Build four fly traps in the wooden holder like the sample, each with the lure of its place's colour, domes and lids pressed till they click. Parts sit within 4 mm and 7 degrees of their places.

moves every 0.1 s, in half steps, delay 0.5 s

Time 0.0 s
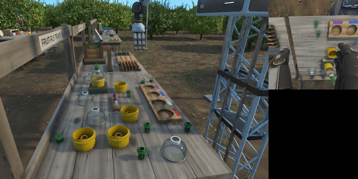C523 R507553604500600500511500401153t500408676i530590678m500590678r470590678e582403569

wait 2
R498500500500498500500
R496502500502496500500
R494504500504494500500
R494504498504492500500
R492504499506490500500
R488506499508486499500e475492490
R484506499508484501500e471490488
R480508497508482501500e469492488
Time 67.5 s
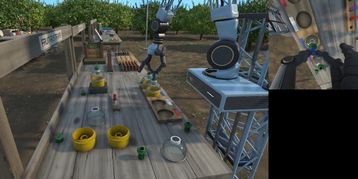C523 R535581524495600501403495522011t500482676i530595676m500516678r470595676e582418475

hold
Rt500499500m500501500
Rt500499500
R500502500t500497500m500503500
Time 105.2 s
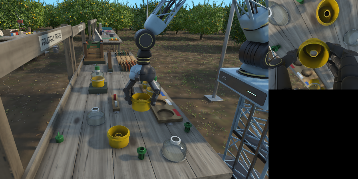C523 R513591438499600499406499533088t500443676i530546678m500554678r470546678e589433446

R550526595500498500500
R548530593
R546532589502498500500
R543534581502498500500
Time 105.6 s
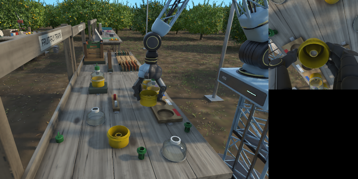C523 R523596458499600500405499531088t500443676i530546678m500554678r470546678e590431456

R536536568
R525532548
R516528529
R507516512
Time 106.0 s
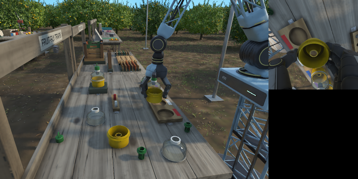C523 R533601478499600500405499530088t500443676i530546678m500554678r470546678e590432467

hold
hold
hold
R502508500
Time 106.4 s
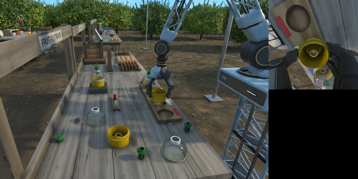C523 R540609491499600500404499529088t500443676i530546678m500554678r470546678e586435475

R504516500
R502520500
R500520500t500508500i500497500m500490500
R500520500t500503500i500499500m500497500r500499500
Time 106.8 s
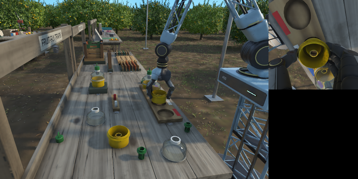C523 R540610492499600500404499529088t500443676i530546678m500554678r470546678e586435476

R502520500t500499500i500501500m500501500r500501500
R500514500
R500506500t500499500i500501500m500501500r500501500
R500502500i500501500r500502500
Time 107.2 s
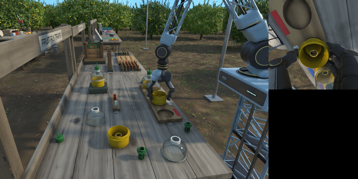C523 R541613492499600501404499529088t500443676i530546678m500554678r470546678e583437477

Rt500497500i500503500m500503500r500504500
Rt500493500i500510500m500507500r500509500
Rt500490500i500516500m500511500r500515500
Rt500489500i500516500m500511500r500516500
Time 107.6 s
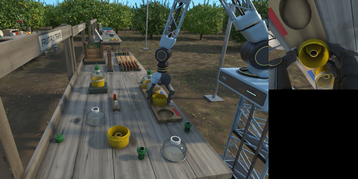C523 R541617492499600501404499529092t500441676i530547678m500556678r470547678e580439477

Rt500491500i500513500m500508500r500513500
Rt500495500i500507500m500504500r500508500
Rt500499500m500501500
Rt500501500m500499500
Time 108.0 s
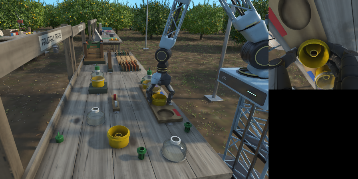C523 R541617492499600501404499529100t500437676i530553678m500561678r470552678e580439478

R500490500
R500468500
R491448487
R473442460
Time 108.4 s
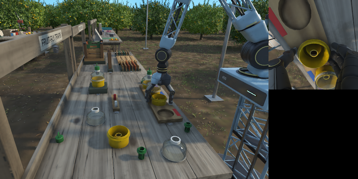C523 R541617492499600501404499529118t500428676i530568678m500570678r470568678e580439478

R456450433
R445462415
R440474408
R438482406
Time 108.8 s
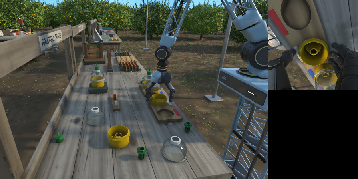C523 R541611491499600500404499529117t500429676i530568678m500569678r470568678e585436475

R438486404
R440488404
R438490404
R438494404498500500500
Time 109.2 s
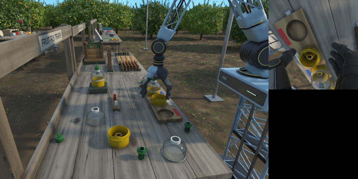C523 R530602475499600501404499529117t500429676i530568678m500569678r470568678e587433463

R438496404
R438498404
R438500404
R438504404
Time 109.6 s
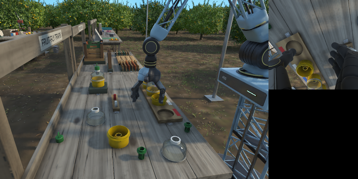C523 R517600454499600501404499529117t500429676i530568678m500569678r470568678e584436451

R438506406
R438508406
R440512408
R447518417498500500500
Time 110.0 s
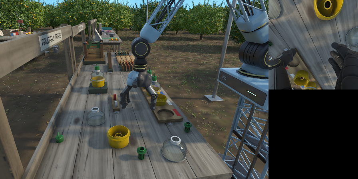C523 R504599434500600500404500529117t500429676i530568678m500569678r470568678e579442441

R458520437
R471522458
R486520477
R495512490
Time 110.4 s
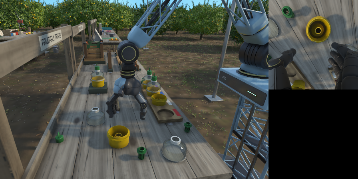C523 R492601414500600500404500529117t500429676i530568678m500569678r470568678e572450430

hold
hold
hold
hold
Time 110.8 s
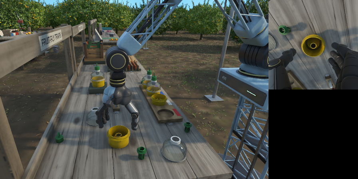C523 R485606404500600500404500529117t500429676i530568678m500569678r470568678e567457425

R502518502
R502536502
R502550502
R500548502t500502500i500499500m500499500r500499500
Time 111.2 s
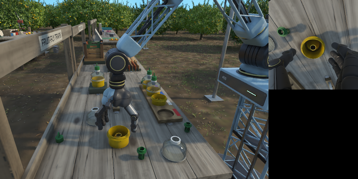C523 R485606403500600499404500529117t500429676i530568678m500569678r470568678e567458425

R500538502t500505500i500496500m500495500r500496500
R500524500t500509500i500492500m500492500r500492500
R500512500t500511500i500490500m500489500r500490500
Ri500489500m500489500r500489500
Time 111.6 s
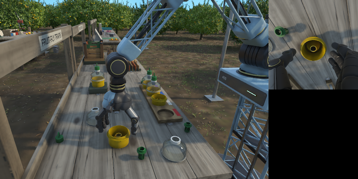C523 R485612404500600499404500529117t500429676i530568678m500569678r470568678e564461424

Rt500506500i500489500m500488500r500488500
Rt500505500i500489500m500488500r500488500
Rt500498500i500496500m500499500r500496500
Rt500499500i500501500m500499500r500502500
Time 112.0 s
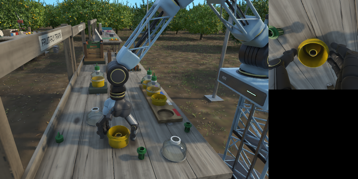C523 R485618404500600499404500529102t500437676i530561678m500562678r470561678e562464423

Rt500505501i500501500m500497500r500501500
Rt500510501i500498500m500495500r500498500
R502496500
R506478506t500512499i500493499m500489499r500493499
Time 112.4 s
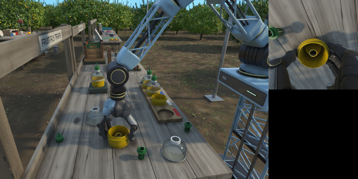C523 R485618404500600499404500529093t500439676i530550678m500554678r470550678e562464423

R515458515502500500500m500487499
R536446534t500510499i500494499m500485499r500495499
R557448550t500510499r500496500
R570454566
R579464573500500500500r500497500
